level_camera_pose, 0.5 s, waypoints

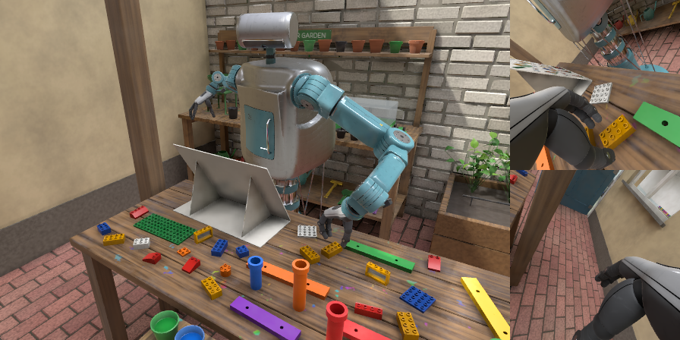R -294 440 1770, 0 100 0, -94 0 -34, 96, tips 15 -12 123, 21 106 124, 4 106 125. L 230 587 828, 0 100 0, 60 0 -80, 44, tips 15 -18 125, 24 -76 125, 6 -76 125. Base. Camera 654, -1 40 92, 100 2 0
R427610693500600500406500466096t500500500i500500500m500500500 L557647457500600500560500420044t500500500i500500500m500500500 B500500500

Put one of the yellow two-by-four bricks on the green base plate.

L557646461501600500559500419044t500501500
